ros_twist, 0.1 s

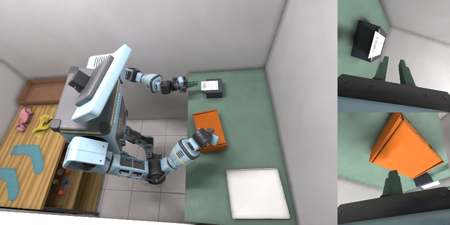R 593 -69 164, 26 40 -88, -85 53 -1, 0. L 521 328 146, 97 20 -16, 14 8 99, 26. Base. Camera 558 -509 1229, -17 49 -85, 98 2 -19

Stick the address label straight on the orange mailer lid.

right_twist: {linear: {x: 0.000, y: 0.000, z: 0.000}, angular: {x: 0.00, y: 0.00, z: 0.00}}
right_gripper: {position: 0.000}
left_twist: {linear: {x: -0.072, y: 0.060, z: 0.003}, angular: {x: 0.19, y: 0.02, z: 0.19}}
left_gripper: {position: 0.026}
cmd_vel: {linear: {x: 0.000, y: 0.000}, angular: {z: 0.00}}
